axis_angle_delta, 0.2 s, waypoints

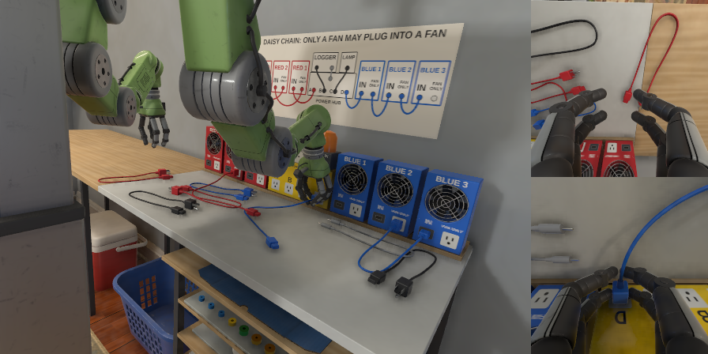R 608 -70 45, 27 2 -96, -4 100 1, 1, tips 19 -9 145, 18 8 145, -18 19 146, -18 -17 146. L 371 456 152, 9 0 -100, 1 100 0, 37, tips 19 26 147, 18 -26 147, -18 -26 146, -18 26 147. Base. Camera -193 -529 344, 75 62 -26, 65 -75 9

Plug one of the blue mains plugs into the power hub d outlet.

right position: 0.1 0.1 0.1; gripper: 4.0; thumb: 0.0 -1.8 0.2; index: 0.0 2.3 0.1; middle: 0.0 0.9 0.1; ring: 0.0 -1.1 0.1
left position: 0.0 0.0 0.0; gripper: 3.7; thumb: 0.0 0.0 0.0; index: 0.0 0.0 0.0; middle: 0.0 0.0 0.0; ring: 0.0 0.0 0.0
